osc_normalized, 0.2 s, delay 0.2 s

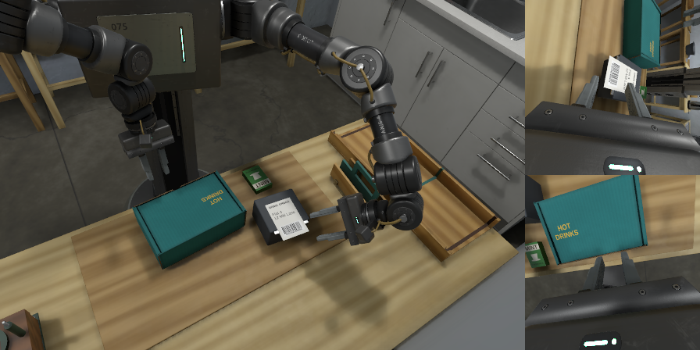R 386 -31 178, 29 10 -95, 33 -95 0, 30. L 595 335 135, -32 -70 -64, -83 -13 55, 48. Base. Camera 968 22 871, -59 23 -78, 25 96 9

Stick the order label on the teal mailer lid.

[0.000, 0.000, 0.000, 0.000, 0.000, 0.000, 0.45, 0.000, 0.000, 0.000, 0.000, 0.000, 0.000, 0.13, -0.003, 0.000, 0.001]
